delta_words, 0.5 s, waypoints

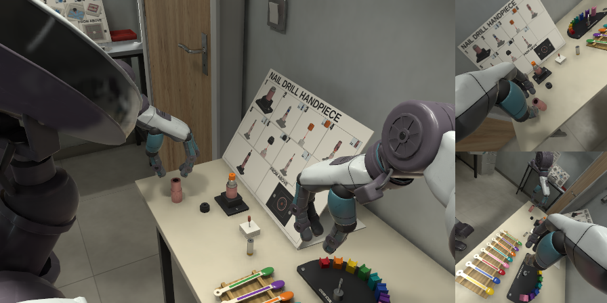R 152 431 474, 1 100 0, -55 1 83, 17, tips 21 39 153, 34 77 155, 9 77 154. L -130 533 820, -1 100 -1, -97 -1 -24, 33, tips 21 -31 153, 33 -85 154, 9 -85 155. Camera 628, 0 51 86, 100 -1 0

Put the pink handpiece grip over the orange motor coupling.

R right 0 open 1t500500500i500501500m500500500 L right 3 down 33 near 2 open 1t500500501i500499501m500500500
